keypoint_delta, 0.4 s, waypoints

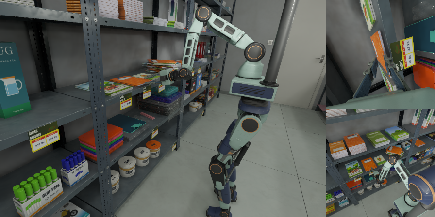R -91 286 1204, -84 28 46, 24 96 -14, 24. Base. Camera 1263, 2 38 93, 100 -5 0

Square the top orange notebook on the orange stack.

R486500508500499500500499500 B500500500
